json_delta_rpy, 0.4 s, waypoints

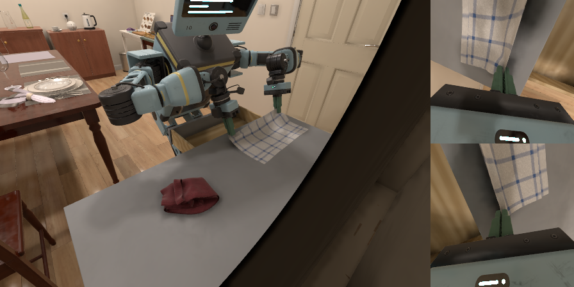R 487 -129 847, 35 13 -93, 94 -3 35, 2. L 487 171 847, 35 -13 -93, -94 -5 -35, 2. Base. Camera 930 -599 1253, -61 54 -58, 65 76 2

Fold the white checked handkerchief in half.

{"right": {"position": {"x": -33.9, "y": 0.0, "z": -24.3}, "rotation": {"roll": 0.0, "pitch": 0.5, "yaw": 0.0}, "grip": 0.19}, "left": {"position": {"x": -33.1, "y": 0.0, "z": -23.4}, "grip": 0.20}}
